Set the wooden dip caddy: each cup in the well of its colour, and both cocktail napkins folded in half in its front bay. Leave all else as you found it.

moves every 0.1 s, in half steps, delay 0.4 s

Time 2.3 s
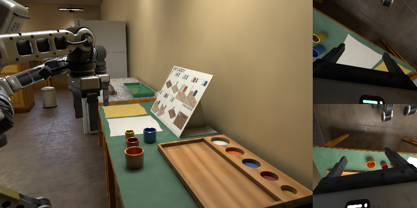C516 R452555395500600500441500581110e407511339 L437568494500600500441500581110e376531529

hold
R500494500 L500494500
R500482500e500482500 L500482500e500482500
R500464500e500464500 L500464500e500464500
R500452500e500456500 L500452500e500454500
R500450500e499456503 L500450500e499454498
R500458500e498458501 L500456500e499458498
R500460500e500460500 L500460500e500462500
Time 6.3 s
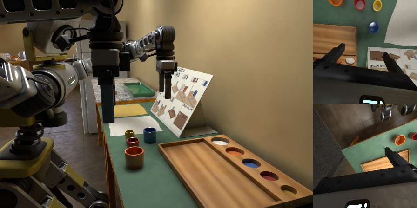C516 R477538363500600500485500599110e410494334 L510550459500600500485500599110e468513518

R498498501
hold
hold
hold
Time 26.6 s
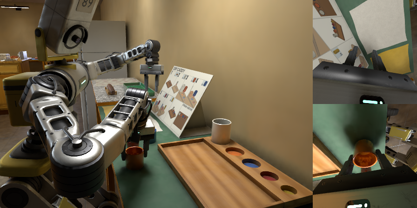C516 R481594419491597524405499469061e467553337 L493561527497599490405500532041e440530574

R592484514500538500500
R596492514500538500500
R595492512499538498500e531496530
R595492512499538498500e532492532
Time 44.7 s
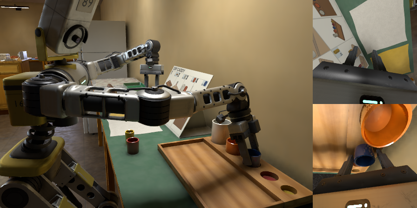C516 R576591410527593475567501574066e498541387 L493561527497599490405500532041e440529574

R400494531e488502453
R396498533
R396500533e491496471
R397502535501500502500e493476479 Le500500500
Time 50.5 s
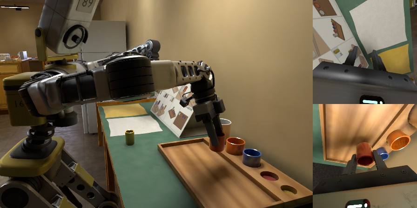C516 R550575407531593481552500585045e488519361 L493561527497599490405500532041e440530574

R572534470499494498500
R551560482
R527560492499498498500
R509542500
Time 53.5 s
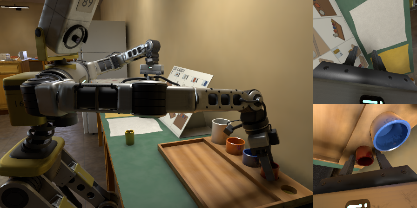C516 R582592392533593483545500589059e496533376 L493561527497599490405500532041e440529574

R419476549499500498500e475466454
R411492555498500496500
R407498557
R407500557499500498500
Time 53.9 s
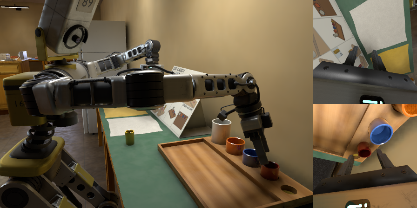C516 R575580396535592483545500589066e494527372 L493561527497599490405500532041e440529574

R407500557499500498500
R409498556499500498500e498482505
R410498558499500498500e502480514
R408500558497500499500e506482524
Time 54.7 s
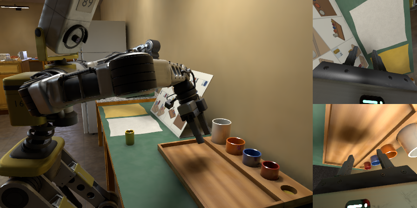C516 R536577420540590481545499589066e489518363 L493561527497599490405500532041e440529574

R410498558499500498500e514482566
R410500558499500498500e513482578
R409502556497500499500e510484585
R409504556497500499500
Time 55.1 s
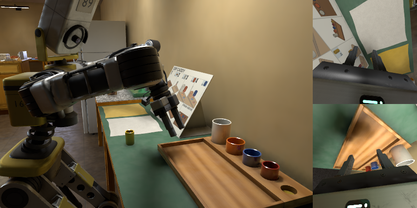C516 R516577432542588479545500589066e491515371 L493561527497599490405500532041e440530574

R409508556499500498500
R412516554e485478603
R419520549500500500500e477476600
R438516538
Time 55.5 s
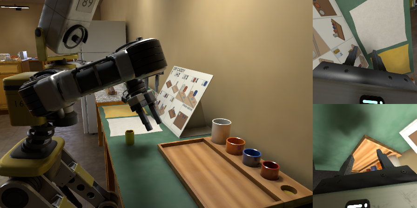C516 R496577445544587478545500589066e494511388 L493561527497599490405500532041e440529574

R461512526
R483506512
hold
R500500500
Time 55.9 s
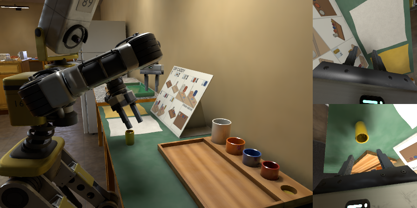C516 R477580456545586478545500589066e491508410 L493561527497599490405500532041e440529574

hold
R500502500
R500512500
R500526500
R501542497
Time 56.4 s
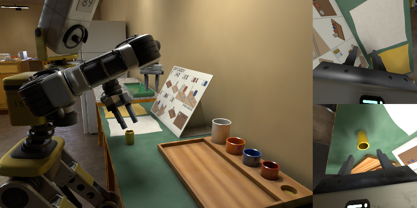C516 R474581458545587478545500589066e490509416 L493561527497599490405500532041e440529574

R501552497
R500544500
R500528500500500500488
R500514500
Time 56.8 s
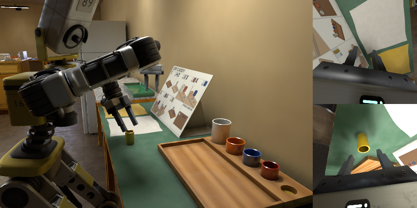C516 R474585458545587478545500589066e491510417 L493561527497599490405500532041e440529574

R500506500500500500460
R500504500500500500460
R500504500500500500490
R500504500500500500490
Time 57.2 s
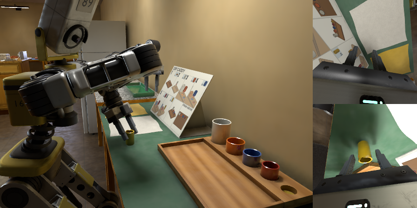C516 R474593458545587478545500589054e491515420 L493561527497599490405500532041e440529574

R500504500500500500490
hold
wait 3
R502488499
R505470496
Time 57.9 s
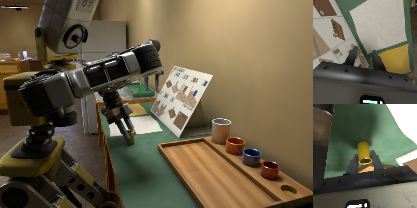C516 R474594458545586477545500589035e491515420 L493561527497599490405500532041e440529574

R524452481
R546446466
R568458452
R580478443
R583488437
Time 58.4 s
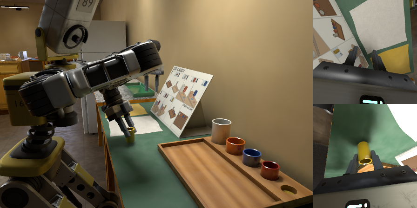C516 R475589457545587478545500589035e491514418 L493561527497599490405500532041e440529574

R584488438e494492402
R584488438e487494407
R584488438e484502415
R586488438e482506420
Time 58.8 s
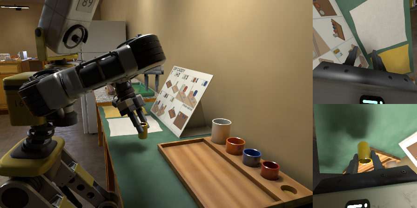C516 R490582446544587478545500589035e493509399 L493561527497599490405500532041e440529574

R584486438e480508430
R584486438e479508439
R584488438
R584488438
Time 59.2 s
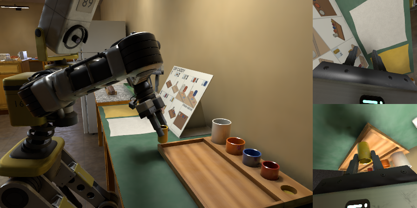C516 R509579433544587478545500589035e491509379 L493561527497599490405500532041e440530574

R582488439
R584488438
R584488438e491508480
R584488438e495504489
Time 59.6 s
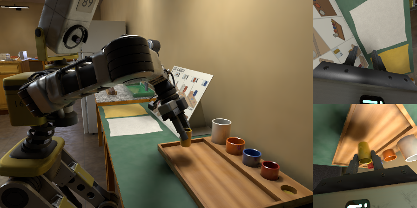C516 R528577419545587478545500589035e487511365 L493561527497599490405500532041e440529574

R584486438
R582488439
R583488441
R583488441
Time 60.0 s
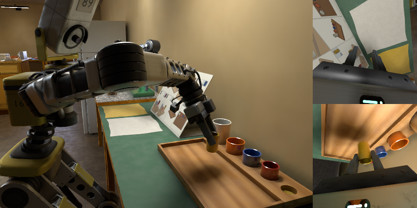C516 R546574405544587478545500589035e484513358 L493561527497599490405500532041e440529574

R585488440
R586494442
R581506446
R564534456
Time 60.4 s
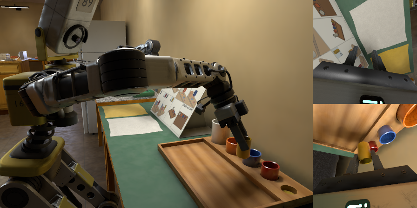C516 R565572392544587478545500589035e485516357 L493561527497599490405500532041e440529574

R546560471e522536534
R525560487
R508542499
R502522504
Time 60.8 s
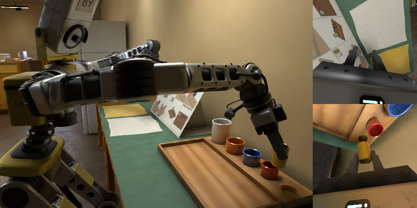C516 R582572379544587478545500589035e490521364 L493561527497599490405500532041e440529574

hold
hold
R499500503
R499502503
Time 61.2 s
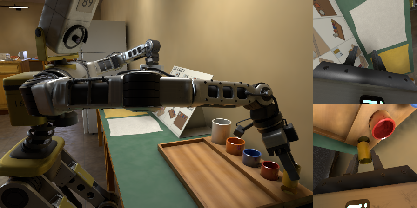C516 R587583375545586478545500589035e493527368 L493561527497599490405500532041e440529574

R500508504
R500514504
R501518502
R500522500
R500524500
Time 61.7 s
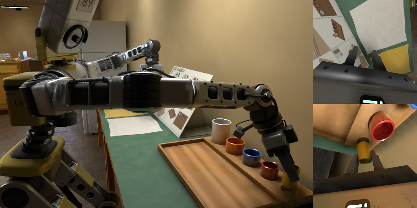C516 R587583376545587478545500589035e493528369 L493561527497599490405500532041e440529574

R500524500
R499516503
hold
hold
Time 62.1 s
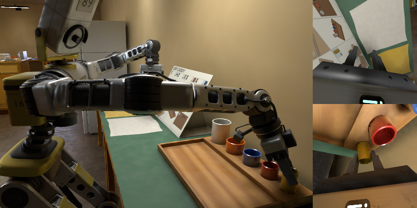C516 R587587376545587478545500589035e493530369 L493561527497599490405500532041e440529574

R501502502500500500514
hold
hold
hold
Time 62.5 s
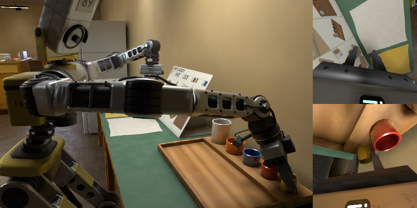C516 R587590376545586477545500589035e494531369 L493561527497599490405500532041e440529574

hold
hold
hold
R498482501
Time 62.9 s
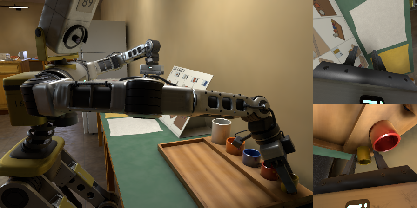C516 R587591377545586477545500589049e494532369 L493561527497599490405500532041e440529574

R494464505501498502492 L502500499500502500500
R477448523500488504500 L502498499
R458442543498478505500e478452466 L501498497
R441452559497470508500 L501498497
R431472566496466511500 L503498497
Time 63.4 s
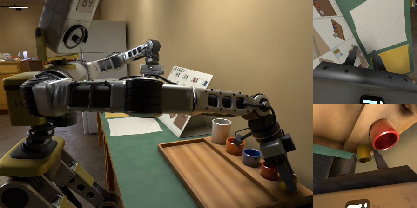C516 R587588377545586477545500589045e494531369 L493561527497599490405500532041e440529574

R428482569496462511500 L505496496500502500500
R428482569497462512500 L504496494
R428482569497464512500e485478487 L504496494500502500500
R429482571497464512500e489476494 L505496496500502500500
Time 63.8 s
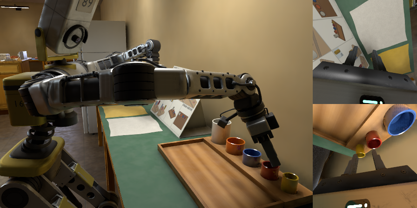C516 R577578387544588484528503596041e489522363 L493561527497599490406500533041e441529574

R426482570497462512500 L506494493500504500500
R426482570496462511500 L506494493
R428482569496464511500 L508494492500502500500
R428482569497464512500 L507494490500504500500
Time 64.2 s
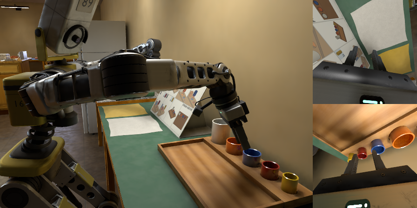C516 R561573402541591493500507600041e485518358 L494560526497599490406500534041e442529573

R428482569497462512500e502480514 L509494490
R427482567496462511500 L509494490500504500500
R426480570498464510500 L509498490
R425482568497464512500 L509500490500504500500
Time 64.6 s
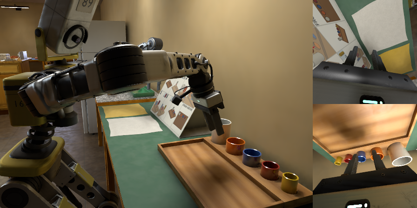C516 R545569417534594501472509596041e484514357 L496559524496599490407500536041e444528572

R427480567497464512500 L507504490
R427480567496464511500e508480538 L506506493
R427480567498464510500e508478542 L506508493e503496497
R426480566496464511500 L505508496500502500500
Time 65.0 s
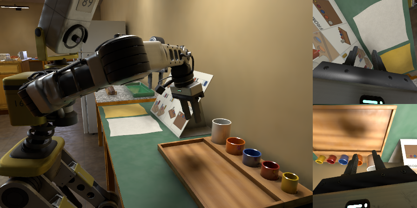C516 R529565432526596507446508584041e485510361 L498558522496599490408500539041e447527571

R424482566496464511500 L503506497
R422486572498466510500 L501508497
R421492572498470510500 L502506499
R419500573499476507500e508486571 L502504499
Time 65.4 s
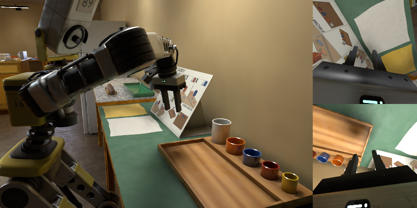C516 R513561446516598510425506565041e487506370 L499559520496599490408500540041e449527570

R421508574500486504500e502484574 L502504499
R426514570499494503500e498486573
R445514553501498502500 L500502500
R464510533 L500502500
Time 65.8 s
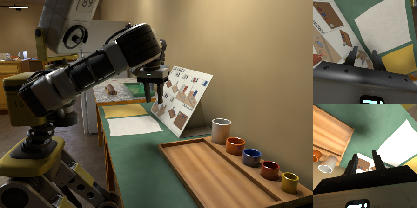C516 R495558462506599509411501545041e490504383 L499561520496599490409500541041e449527569

R482506514
R495502504
hold
hold
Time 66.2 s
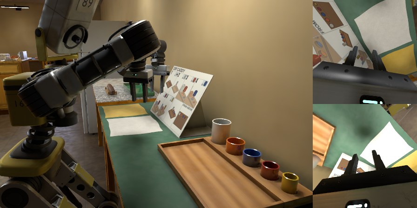C516 R481561475505599509409500541041e490501398 L500561520496599490409500541041e449528569

hold
B499500501
B499500506
B500500517
L500500500 B500500529
L498500501 B500500541
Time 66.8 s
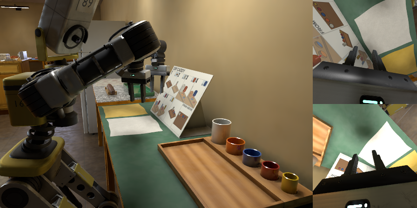C516 R480561476504599510409500541041e490501400 L500561519496599490409500541041e449528569

R498500501 B500500551
L499500503 B500500559
R499500503500498500500 B500500566
B500500572
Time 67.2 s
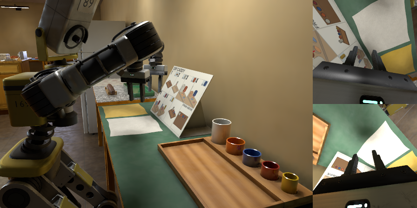C516 R479561480504599510407500536041e492501404 L496561524496599490407500536041e443528571

B500500575
B500500576
B500500576
B500500574
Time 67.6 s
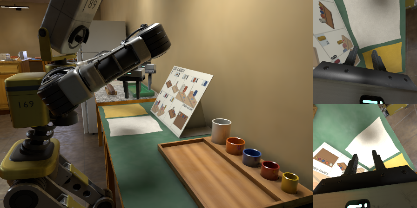C516 R472561492502599511402500519041e498501420 L481561539498599490402500519041e421528576

B500500569
B500500562
B500500554
B500500544
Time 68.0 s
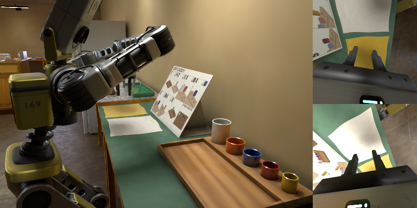C516 R460561507499599511400500496041e502501442 L459561554501599489400500496041e391528577

R502500499 B500500533
L502500499 B500500522
B500500510
R502500499500502500500 L502500499
